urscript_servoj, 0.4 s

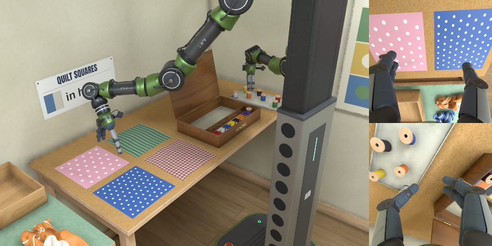R joints 20 -3 94 -18 -54 -151, 474 -388 126, 0 0 -100, -74 68 0, 47, tips 0 -33 145, 12 32 146, -12 32 147. L joints 41 32 52 -27 -114 -45, 442 594 168, 0 0 -100, -100 0 0, 126, tips 0 75 145, 12 -74 147, -12 -74 147. Torso joints 839. Base. Camera -760 1213 965, 66 -58 -48, -67 -74 -4
servoj([0.3406, -0.0527, 1.6332, -0.3132, -0.9466, -2.6353]) # right
rq_move(159) # right
set_thumb([0.000, -0.033, 0.145]) # right
set_index([0.012, 0.032, 0.146]) # right
set_middle([-0.012, 0.032, 0.147]) # right
servoj([0.7123, 0.5664, 0.9013, -0.4765, -1.9881, -0.7912]) # left
rq_move(0) # left
set_thumb([0.000, 0.075, 0.145]) # left
set_index([0.012, -0.074, 0.147]) # left
set_middle([-0.012, -0.074, 0.147]) # left
set_torso([0.839])
set_base([0.000, 0.000, 0.0000])

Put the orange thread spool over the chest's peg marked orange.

servoj([0.4142, 0.1719, 1.2717, -0.4379, -0.8551, -2.4315]) # right
rq_move(158) # right
set_middle([-0.012, 0.032, 0.146]) # right
servoj([0.7128, 0.5655, 0.9031, -0.4768, -1.9886, -0.7921]) # left
